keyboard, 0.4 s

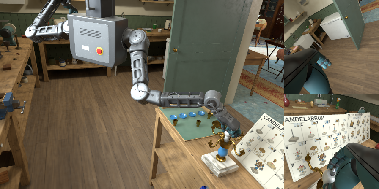R 480 632 862, 18 94 28, 79 3 -61, 30, tips 15 22 124, 24 67 126, 7 68 125, -10 43 56. L -542 290 1817, 0 100 0, -45 0 -90, 96, tips 15 12 123, 21 -106 124, 4 -106 125, -13 -107 122. Base. Camera 861, 3 46 89, 100 -6 0

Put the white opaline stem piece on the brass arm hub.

R> f4 w1 z5 thumb -2 -22 4 index 2 13 3 middle 0 11 2
